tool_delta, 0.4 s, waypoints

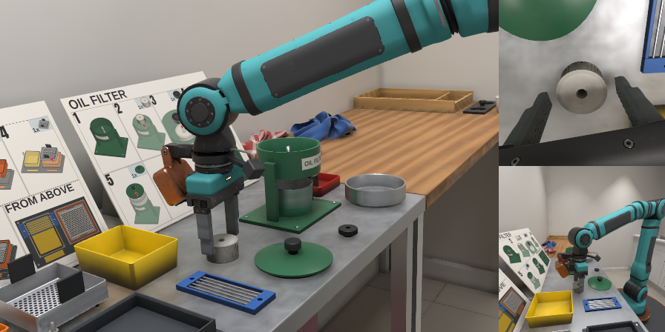R -72 366 864, 0 100 0, -44 0 -90, 76. Camera 401, -2 27 96, 100 6 0

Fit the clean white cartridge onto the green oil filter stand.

R500499512500500500500
